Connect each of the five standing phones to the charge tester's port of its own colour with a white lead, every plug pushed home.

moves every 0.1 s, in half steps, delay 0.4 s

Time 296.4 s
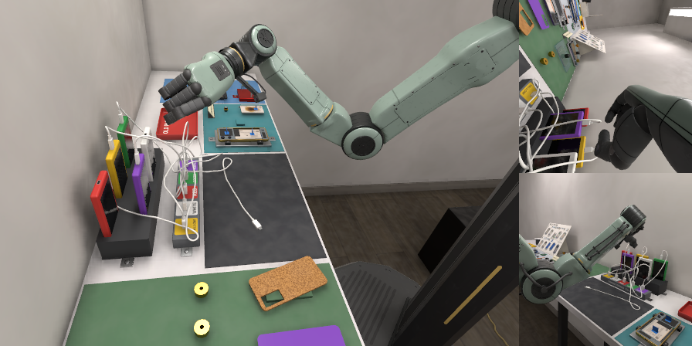C537 R464575387427566484490466406007t523537629i524575631m508552589r486548580e574595418

R567538485483528442500
R565546484486528442500
R562552481486526442500
R559562479484526443500
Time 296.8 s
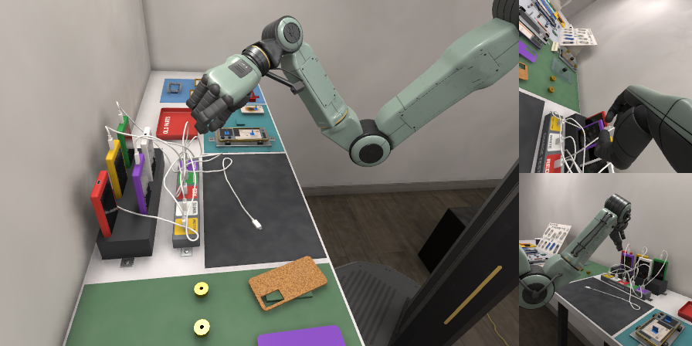C537 R482581385456589486457466416007t523537629i524575631m508552589r486548580e578598416

R552572478485528446500
R547590477486526447500
R540602476487522453500
R526604478492514472500
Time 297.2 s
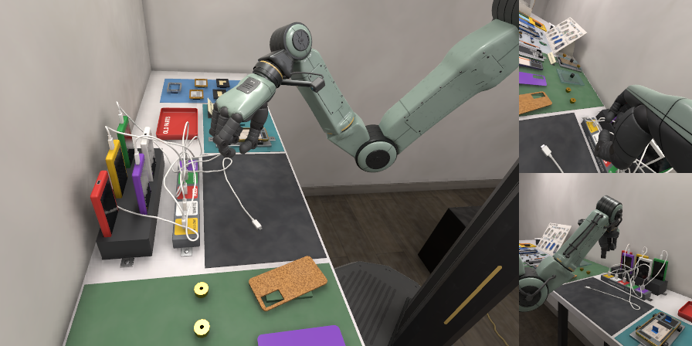C537 R497593381494598480429482432007t523537629i524575631m508552589r486548580e583600414

R511594483498504490500
R505572491
R500548497
R497524500
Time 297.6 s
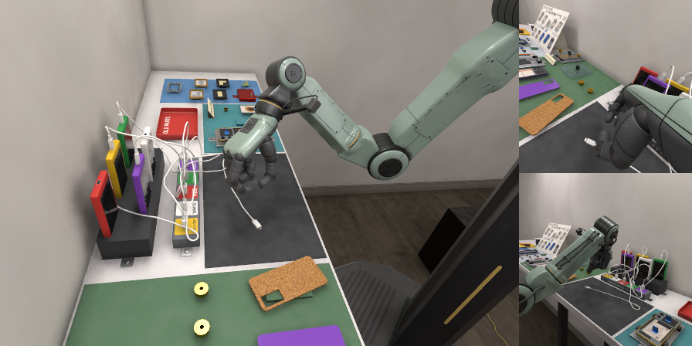C537 R507614375522593470416502445007t523537629i524575631m508552589r486548580e592605412

hold
hold
hold
R500512500500502500500
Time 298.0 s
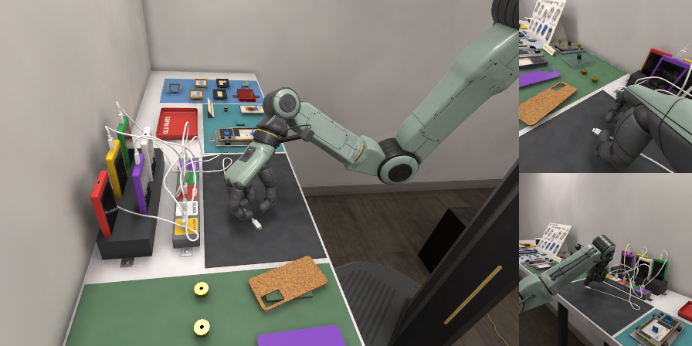C537 R507626374523593470416503445007t523537629i524575631m508552589r486548580e597607412

R500524500500504500500
R500528500
R500524500
R500518500
R500510500
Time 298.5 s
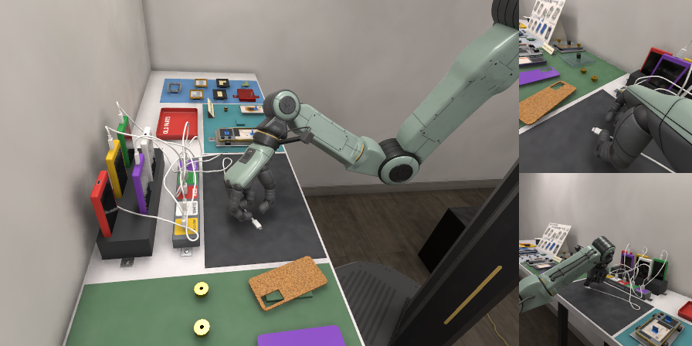C537 R507628374522593470416503446007t523537629i524575631m508552589r486548580e598607411

R500504500
hold
hold
Rt499502500i500497500
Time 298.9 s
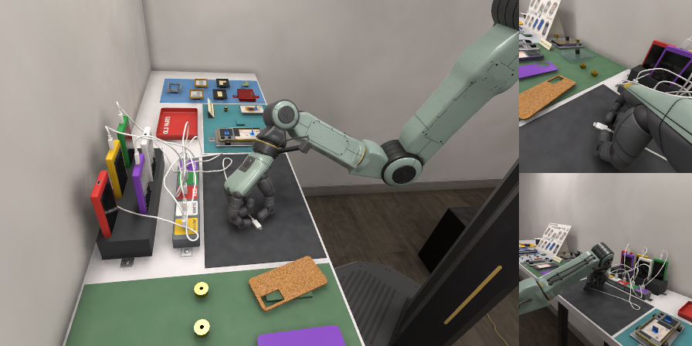C537 R507633374522593469415503447007t523537629i524575631m508552589r486548580e599608411

R502504501t500504500i501495500
hold
Ri501495500
Rt499502500i500495500
Rt499502500
Rt500498500i499500500
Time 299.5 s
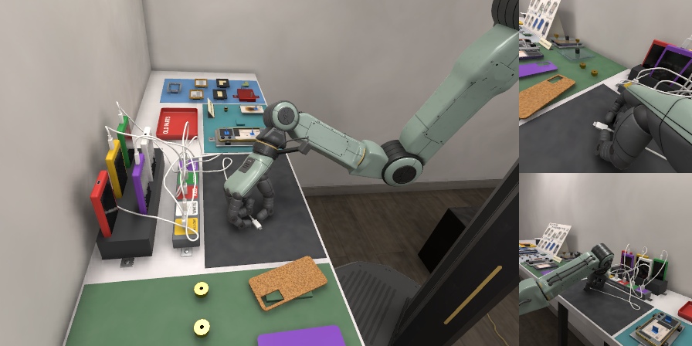C537 R507633374522593469415502447004t522539629i524572630m508552589r486548580e600608412

R500504500t500501499i500499499m500500499r500500499
Rt501503498i501496498m500500497r500500497
Rt500505498i501495498m500500496r500500496
Rm500500496
Rt500505498i501495498m500500496r500500497
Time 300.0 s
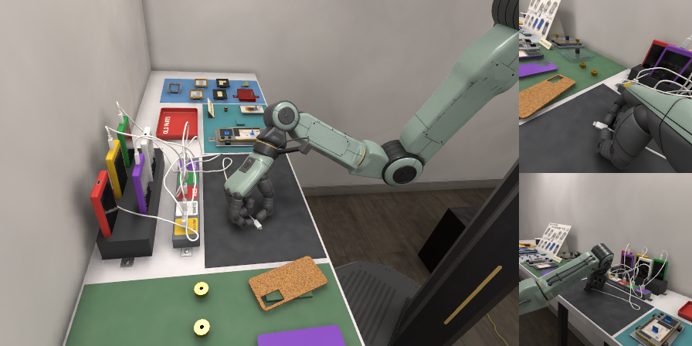C537 R507633374522593469415502447001t523541628i524569630m508552589r486548580e600608412

Rm500500496r500500497
Rm500500496r500500497
Rm500500496r500501497
Rm500500496r500501497
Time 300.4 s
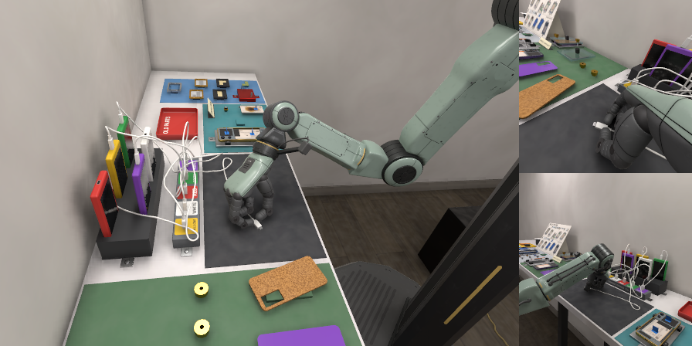C537 R507633374522593469415502447000t522541628i525568630m508552584r487548575e600608411

R501500498
R501498498m500501497r500501497
R500494500t500504499
R500490500t501502500i500497499m500501499r500501498
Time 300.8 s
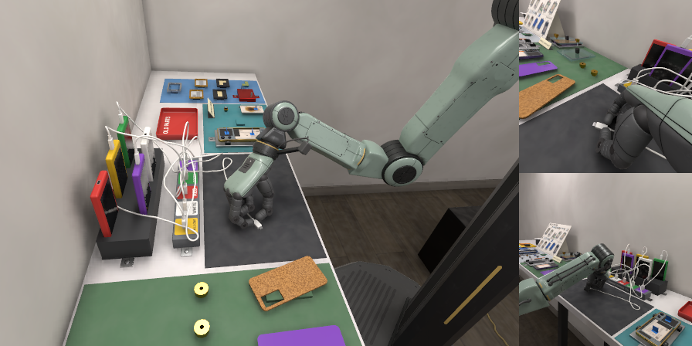C537 R507633374522593469415502447000t522542628i525568630m508552579r486549571e600608412

R500484500i500498499m500500501r500501500
R500478500m500500503r500500502
R500478500t500502499
R500486500t500503499i500497499m500500503r500499502
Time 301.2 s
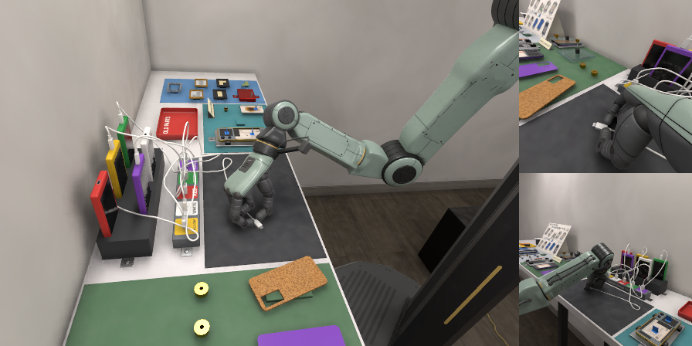C537 R507632374522593470415503447000t522541628i525568630m508553576r486551568e599608411

R500492500
hold
hold
hold
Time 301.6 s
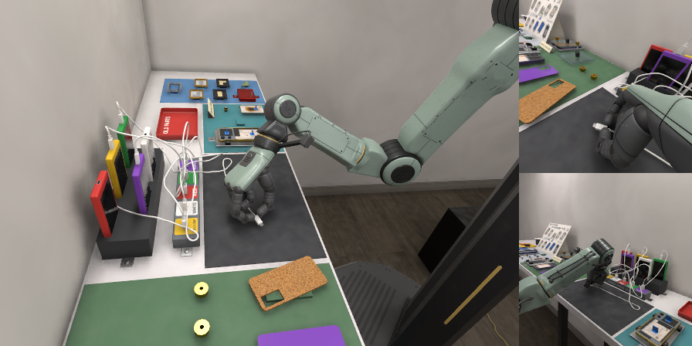C537 R507628374522593470415502447000t523541628i525568631m508553579r486550570e598607411

R498492477498504499500t501504499i501496498
R495484449497508497500m500500499r500501499
R492484416493514496500i501495498m500500498
R488490392491518495500t500505498m500500497r500501498
R493502383489520494500t500506497i501494497m500501497r500501498
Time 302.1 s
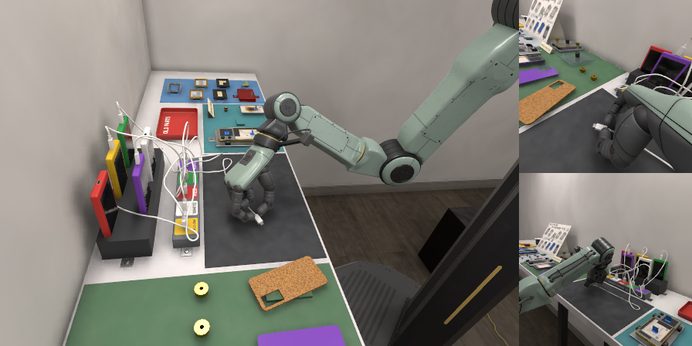C537 R507627374522593469415503447000t523541629i524568631m508553580r486550571e598607411

R498514389491518495500t500507497
R506522417494510498500t501508496i501493496
R509522448t501509496i501492496r500500499
R506514477i502491495m500500499
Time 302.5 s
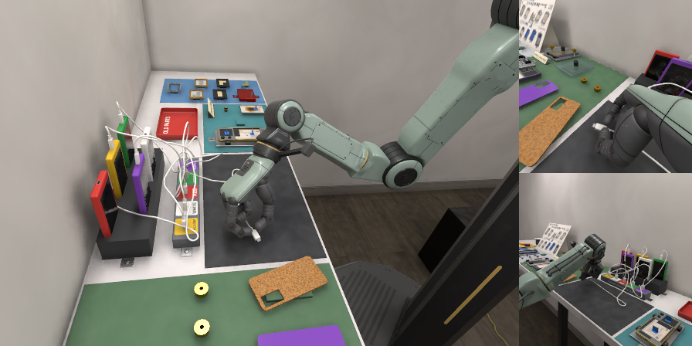C537 R505624353521590462410503457000t523541629i525568631m508553578r486551569e597606405

R502504494t501507497i501493497
Rt501506497i501494497
Rt501505498i501496498
Ri501496497m500500501
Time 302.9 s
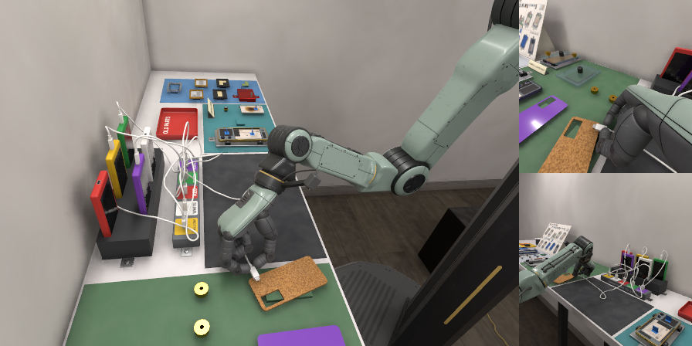C537 R506629337521588458408504462000t522542629i524568631m508554576r486552568e598607401

hold
R501500498r500500501
R505498494
R509494486
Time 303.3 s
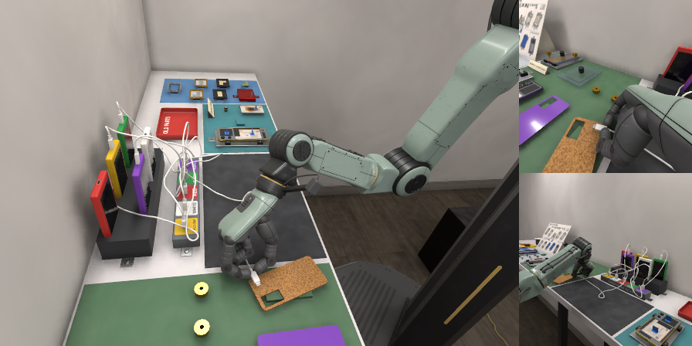C537 R506629337521588458407503462000t522542629i525567631m508554576r486551567e598607401

R511494480
R511496480
R502500494
R495502509
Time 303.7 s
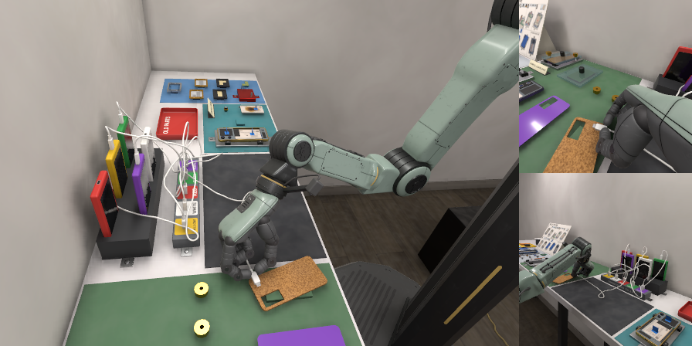C537 R507628336520588458407503462000t522542629i525568631m508554577r486551568e599607401

R492504519
R492506519
R495504512
R499502504
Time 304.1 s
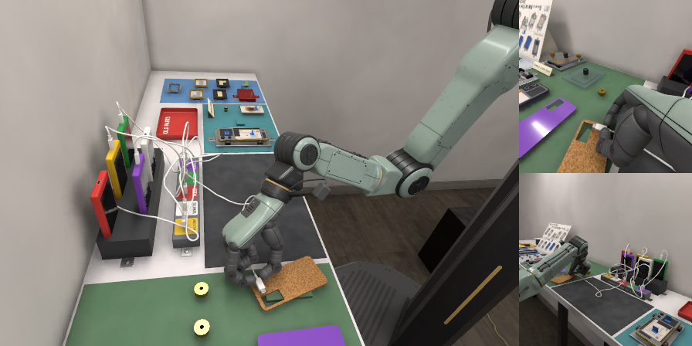C537 R508628334520588458407503462000t522542629i525568631m508554577r486552568e599607400

R500502500
hold
hold
Rt501504498i501497498
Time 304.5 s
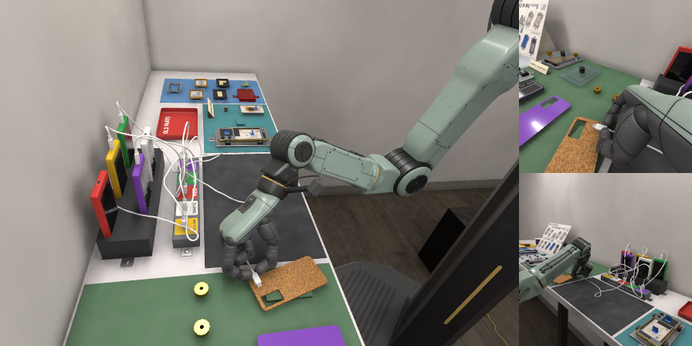C537 R507629337521588458407503462000t522542629i525568631m508554577r486552568e599607401

Rt500501499i500499499
Rt500499500i500501500
hold
Rt500498500i500501500
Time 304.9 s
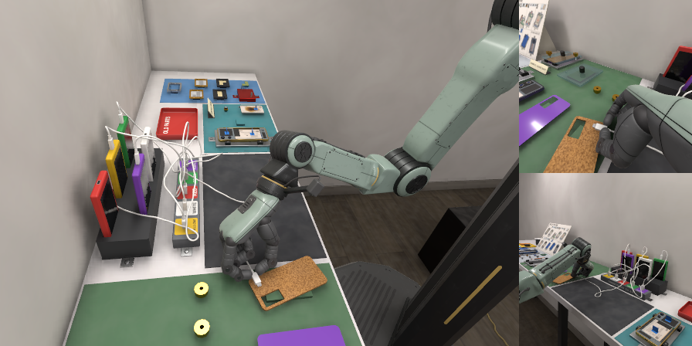C537 R507629337520588458407503462000t522542629i525568631m508554577r486552568e599607401

Rt500496500i499505500m500499505r500498504
Rt500494500i499508500m500498508r500499506
Rt500497500i499506500m500498509r500499506
Rm500500507r500499506
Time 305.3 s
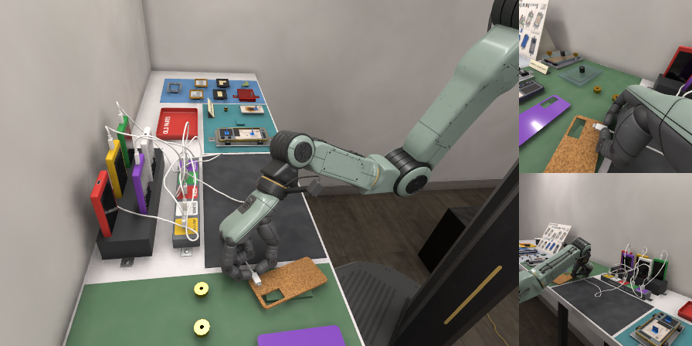C537 R507629337520588458407503462001t522541629i525568631m508554577r486552568e599607401

Rm500500505r500498505
Rr500499504
hold
R500498500
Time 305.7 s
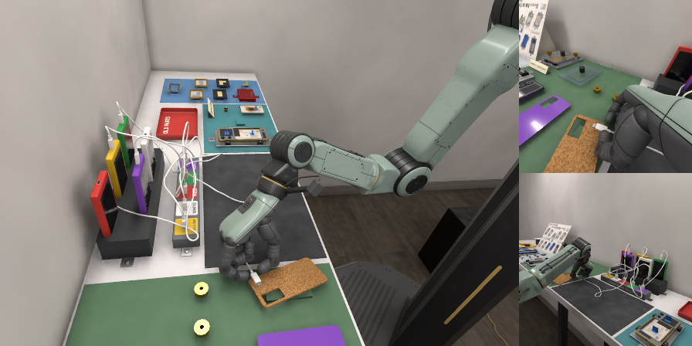C537 R507629337520588458407503462008t522536629i524576631m508552586r486550576e599607401

hold
R499498502499498502500
R496498507499494502500
R495500512497490503500
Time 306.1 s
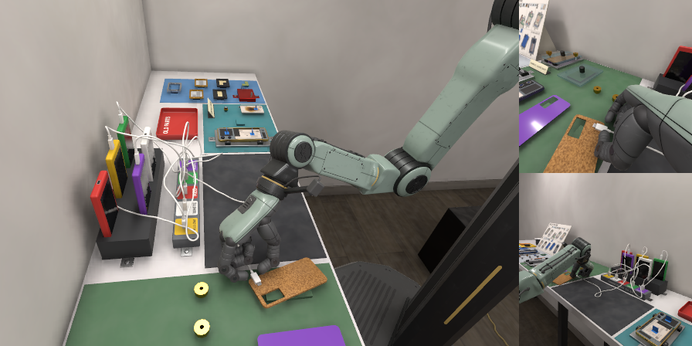C537 R507629337521588458407503462008t522536629i524576631m508552589r486549579e599607401

R494506511499488504500
R496512507500492503500
R499512502499496502500
R500510500
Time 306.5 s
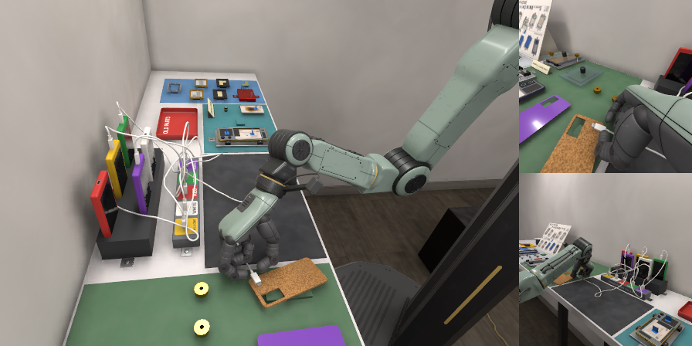C537 R506629338521588458409501458008t522537629i524576631m508552589r486549579e598607402

R502508501
hold
hold
hold
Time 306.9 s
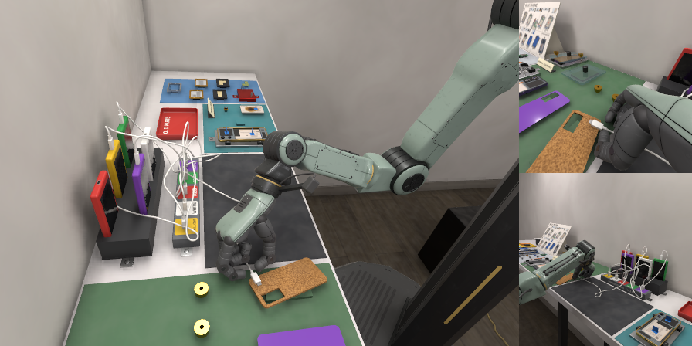C537 R505631339521588458411500454008t522537629i524576631m508552589r486549579e598607402

R502502501495504496500t500503500i501496500
R505504504491508495500t500505500i501495500
R505504504493506496500t500504500i501495500
R502500501i500495500
Rt500502500i500495500
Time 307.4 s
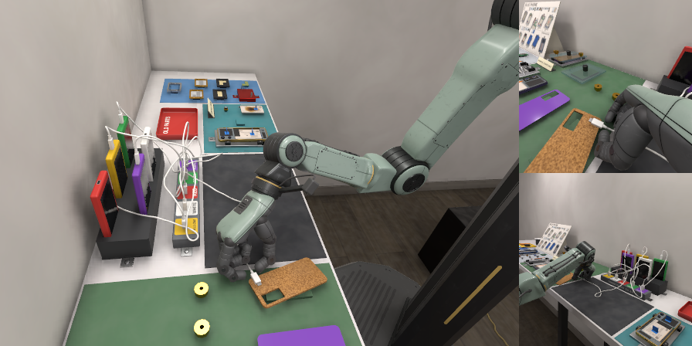C537 R506632339521588458411500455008t522537629i524576631m508552589r486549579e598607403

Rt500502500i500495500
Rt500504500i501495500
Rt500504500i501495500
Rt500504500i501495499
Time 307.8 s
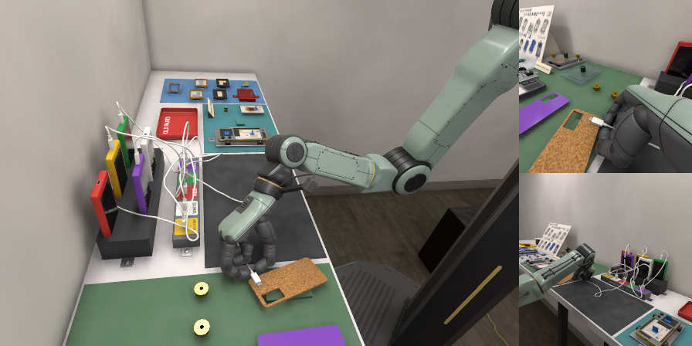C537 R506632339522586453409500458000t522541629i524569631m508552589r486549579e600607403

Rt500505499i501495498
Rt500505499
Rt500502499i500499499
Rt500502498i500497498
